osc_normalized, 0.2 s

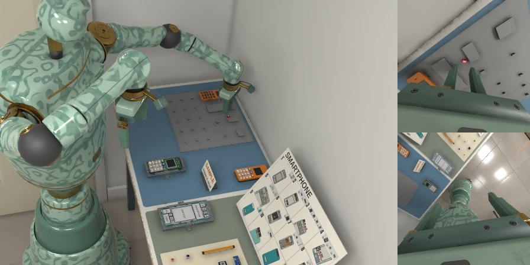R 348 -138 510, 0 0 -100, 0 -100 0, 110. L 458 569 45, 0 0 -100, -20 -98 0, 27. Base. Camera 761 -1052 1465, -18 70 -69, 95 31 7

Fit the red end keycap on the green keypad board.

[0.000, 0.000, 0.000, 0.000, 0.000, 0.000, -1.00, -0.003, -0.003, -0.044, 0.000, 0.000, 0.000, 0.69, 0.000, 0.000, 0.000]
